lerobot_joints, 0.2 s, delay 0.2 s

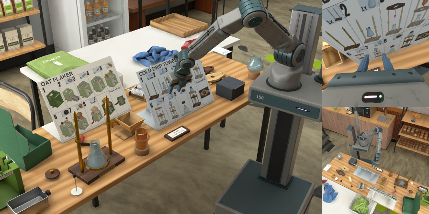R joints 14 46 -43 111 12 24 64, 345 -432 181, -20 -39 -90, -88 47 -1, 38. Torso joints 609. Base. Camera 1788 450 1119, -71 -47 -52, -55 83 0
{"j1.pos": 13.8, "j2.pos": 46.0, "j3.pos": -42.8, "j4.pos": 110.9, "j5.pos": 11.5, "j6.pos": 24.0, "j7.pos": 63.8, "grip.pos": 35, "t1.pos": 608.6, "forward.pos": 0.0, "left.pos": 0.0, "turn_left.pos": 0.0}

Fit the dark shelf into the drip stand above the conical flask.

{"j1.pos": 16.5, "j2.pos": 41.3, "j3.pos": -45.6, "j4.pos": 113.3, "j5.pos": 11.7, "j6.pos": 27.6, "j7.pos": 63.2, "grip.pos": 35, "t1.pos": 608.7, "forward.pos": 0.0, "left.pos": 0.0, "turn_left.pos": 0.0}
